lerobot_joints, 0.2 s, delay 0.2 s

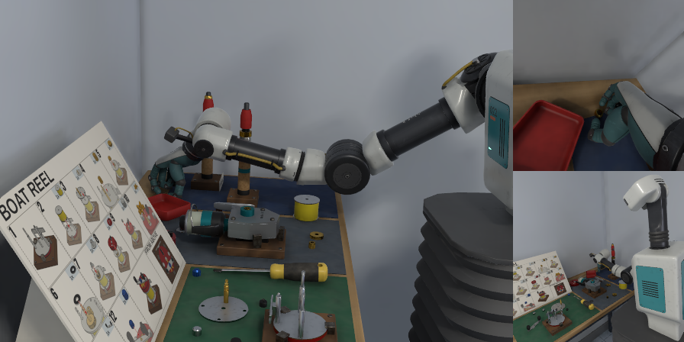R joints 54 12 55 -7 -67 44, 704 -390 798, 15 14 -98, 70 -72 1, 17, tips 18 25 107, 17 69 108, 6 43 75, -10 40 66, -21 39 60. Torso joints 246. Base. Camera 564 1038 1334, -5 -95 -31, -100 4 4
{"j1.pos": 54.3, "j2.pos": 12.1, "j3.pos": 54.7, "j4.pos": -7.5, "j5.pos": -66.6, "j6.pos": 44.4, "grip.pos": 17, "thumb_x.pos": 17.6, "thumb_y.pos": 24.7, "thumb_z.pos": 106.5, "index_x.pos": 17.2, "index_y.pos": 69.2, "index_z.pos": 108.0, "middle_x.pos": 6.2, "middle_y.pos": 43.4, "middle_z.pos": 74.8, "ring_x.pos": -9.5, "ring_y.pos": 39.7, "ring_z.pos": 65.8, "little_x.pos": -20.9, "little_y.pos": 38.9, "little_z.pos": 59.6, "t1.pos": 246.0, "forward.pos": 0.0, "left.pos": 0.0, "turn_left.pos": 0.0}

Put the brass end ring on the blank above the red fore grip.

{"j1.pos": 54.4, "j2.pos": 12.1, "j3.pos": 54.7, "j4.pos": -7.5, "j5.pos": -66.6, "j6.pos": 44.4, "grip.pos": 7, "thumb_x.pos": 17.5, "thumb_y.pos": 29.4, "thumb_z.pos": 106.6, "index_x.pos": 17.9, "index_y.pos": 60.1, "index_z.pos": 108.0, "middle_x.pos": 6.3, "middle_y.pos": 43.4, "middle_z.pos": 74.9, "ring_x.pos": -9.6, "ring_y.pos": 39.7, "ring_z.pos": 65.8, "little_x.pos": -20.9, "little_y.pos": 38.9, "little_z.pos": 60.4, "t1.pos": 245.9, "forward.pos": 0.1, "left.pos": 0.0, "turn_left.pos": 0.0}
